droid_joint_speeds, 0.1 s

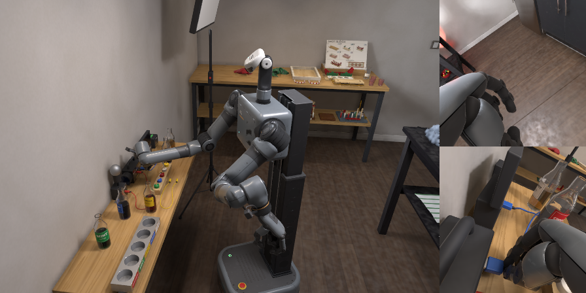R joints 33 7 -2 58 -25 -106 132, 592 -363 48, 18 -10 -98, -58 -81 -2, 0, tips 17 43 123, 24 56 124, 6 50 125, -13 40 64. L joints 47 0 74 114 -70 -104 61, 258 582 250, 26 3 -96, 85 -49 22, 10, tips 17 -28 108, 26 -65 109, 6 -44 75, -13 -41 67. Torso joints 717. Base. Camera 630 1294 1084, -24 -84 -49, -96 28 1

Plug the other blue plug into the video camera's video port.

[0.14, 0.04, 0.01, -0.22, 0.05, 0.08, 0.02, 1.00, 0.000, 0.000, 0.000, -0.001, -0.012, -0.003, 0.000, 0.000, 0.000, -0.001, 0.001, -0.014, 0.00, -0.01, -0.01, -0.01, -0.01, 0.00, 0.02, 0.90, 0.000, 0.000, 0.000, 0.000, 0.000, 0.000, 0.000, 0.000, 0.000, 0.000, 0.000, 0.000, 0.000, 0.000, 0.000, 0.00]
